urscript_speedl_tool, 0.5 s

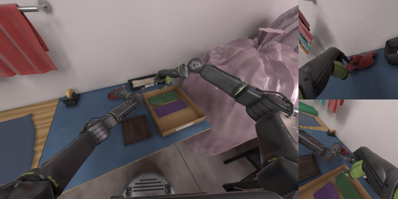R 53 372 467, -37 93 -2, -80 -31 52, 12, tips 15 27 124, 15 66 126, 6 44 74, -10 40 66, -21 39 59. L -228 536 571, -48 76 45, 67 64 -37, 12, tips 15 -28 124, 15 -66 125, 6 -44 74, -10 -40 66, -21 -39 60. Base. Head -3 46. Camera 1367, 0 72 69, 100 0 0

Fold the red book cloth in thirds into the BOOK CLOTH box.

speedl(in_tool([-0.001, -0.001, 0.002, 0.00, 0.00, 0.00]), a=5) # right
rq_move(222) # right
set_thumb([0.000, 0.000, 0.000]) # right
set_index([0.000, 0.000, 0.000]) # right
set_middle([0.000, 0.000, 0.000]) # right
set_ring([0.000, 0.000, 0.000]) # right
set_little([0.000, 0.000, 0.000]) # right
speedl(in_tool([-0.005, 0.015, 0.018, 0.00, 0.00, 0.00]), a=5) # left
rq_move(224) # left
set_thumb([0.000, 0.000, 0.000]) # left
set_index([0.000, 0.000, 0.000]) # left
set_middle([0.000, 0.000, 0.000]) # left
set_ring([0.000, 0.000, 0.000]) # left
set_little([0.000, 0.000, 0.000]) # left
set_base([0.000, 0.000, 0.000])
set_head([0.00, 0.00])
